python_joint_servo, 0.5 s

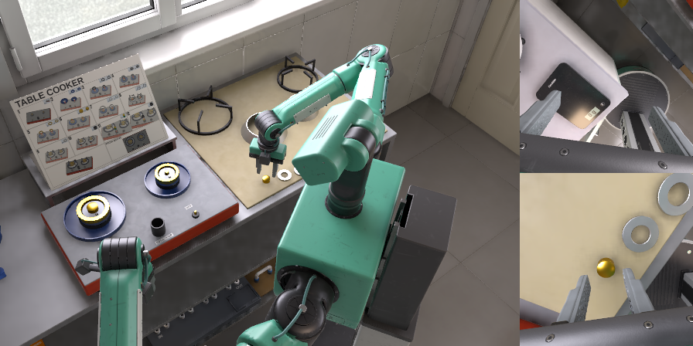R joints 93 86 -118 133 -107 72 -46, 359 -396 59, 0 0 -100, -100 -9 0, 41. L joints 100 70 -77 130 -72 105 -117, 406 310 322, 0 0 -100, 0 -100 0, 110. Torso joints 617. Base. Camera -18 764 1428, 22 -63 -75, -93 -36 3
right.servo_j([1.627, 1.504, -2.065, 2.317, -1.876, 1.253, -0.795])
right.gripper.move(0.041)
left.servo_j([1.752, 1.215, -1.342, 2.264, -1.261, 1.832, -2.045])
left.gripper.move(0.110)
torso.move(0.617)
base.move(0.000, 0.000, 0.000)

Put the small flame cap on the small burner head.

right.servo_j([1.566, 1.472, -2.093, 2.281, -1.934, 1.182, -0.775])
